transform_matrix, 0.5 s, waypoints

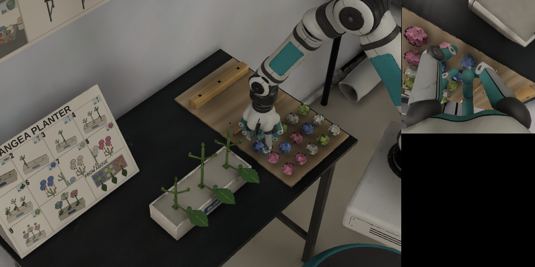R 502 -42 65, 0 0 -100, 77 -64 0, 49, tips 0 -46 151, -11 3 127, 18 24 146, 12 -17 100, -29 -9 146. Base. Camera 37 1121 1545, 32 -56 -76, -87 -49 0
matrix: 0.636 0.771 -0.001 0.502 0.771 -0.636 0.000 -0.042 0.000 -0.001 -1.000 0.065; gripper: 0.049; thumb: 0.000 -0.046 0.151; index: -0.011 0.003 0.127; middle: 0.018 0.024 0.146; ring: 0.012 -0.017 0.100; little: -0.029 -0.009 0.146
base: 0.000 0.000 0.000

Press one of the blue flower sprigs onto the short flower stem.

matrix: 0.636 0.771 -0.001 0.502 0.771 -0.636 0.000 -0.042 0.000 -0.001 -1.000 0.053; gripper: 0.035; thumb: 0.000 -0.024 0.147; index: -0.012 0.004 0.125; ring: 0.012 -0.017 0.101; little: -0.028 -0.009 0.146
